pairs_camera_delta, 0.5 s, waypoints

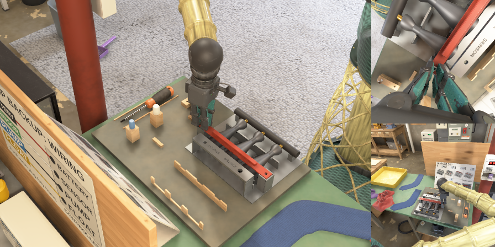R 46 -9 1417, -2 70 72, -52 61 -60, 9. Camera 1108, 1 -70 -72

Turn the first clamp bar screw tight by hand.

position x=+9 y=-2 z=+3 rotation rx=-0.5 ry=+40.0 rz=+41.5 grip=-9
